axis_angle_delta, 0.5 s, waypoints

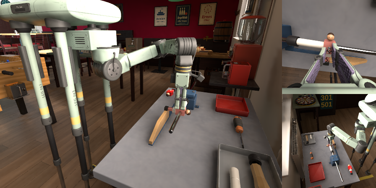R 591 13 877, 0 0 -100, 15 -99 0, 16. Base. Camera 700 -639 1177, -39 85 -36, 91 41 -1

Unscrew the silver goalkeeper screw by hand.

position: 0.3 0.7 0.0; rotation: 0.01 0.00 -1.00 68.8
base: 0.0 0.0 0.0
